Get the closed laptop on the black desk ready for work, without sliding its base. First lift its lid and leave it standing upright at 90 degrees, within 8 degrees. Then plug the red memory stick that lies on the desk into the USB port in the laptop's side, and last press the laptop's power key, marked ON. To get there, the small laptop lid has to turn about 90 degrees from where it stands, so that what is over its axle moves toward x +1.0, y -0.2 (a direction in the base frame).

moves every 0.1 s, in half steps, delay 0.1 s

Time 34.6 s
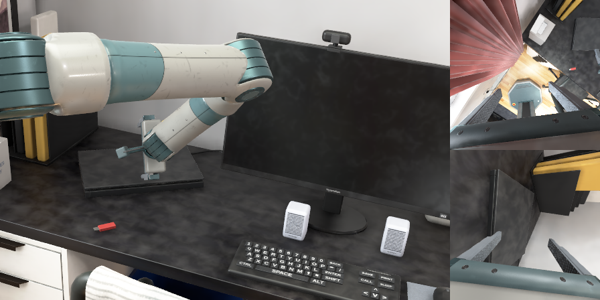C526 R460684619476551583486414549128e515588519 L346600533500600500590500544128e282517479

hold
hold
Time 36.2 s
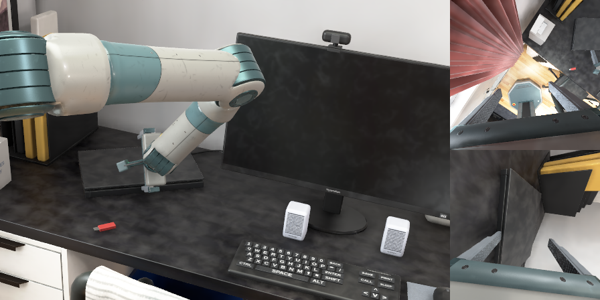C526 R460692619475551582486414549128e512592522 L346600533500600500590500544128e282517479

R496472505
R496462505
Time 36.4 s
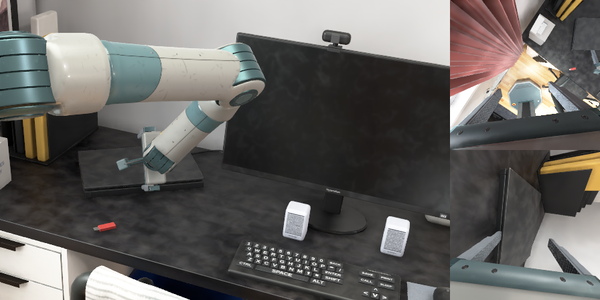C526 R460692619476551582486414549128e512591521 L346600533500600500590500544128e282517479

R496456505
R496452505
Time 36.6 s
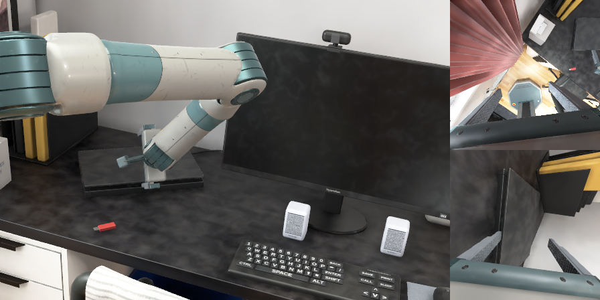C526 R460690619476552582485414550128e513590521 L346600533500600500590500544128e282517479

R498462504
hold
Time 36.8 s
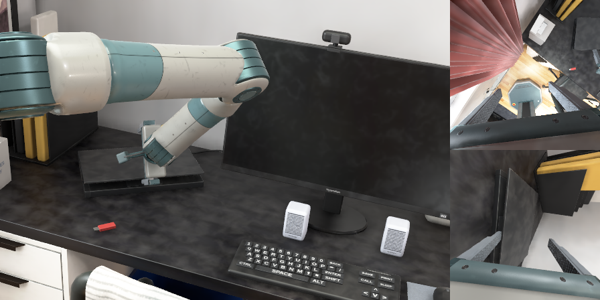C526 R460687619476552582485414550128e514588520 L346600533500600500590500544128e282517479

R497484502
hold
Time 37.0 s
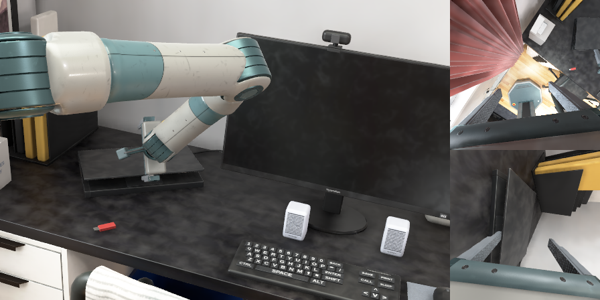C526 R460685619476552582486414550128e514588520 L346600533500600500590500544128e282517479

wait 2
R496500505
R494508509
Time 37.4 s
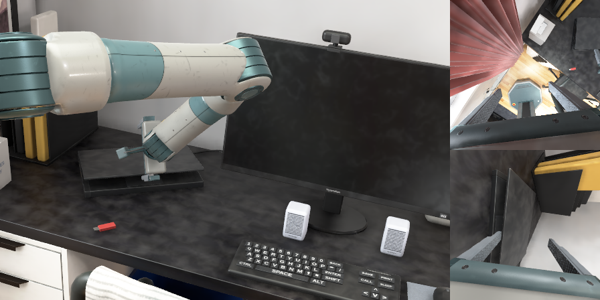C526 R460685620476552582486414549128e514588520 L346600533500600500590500544128e282517479

R493512518
R491510522
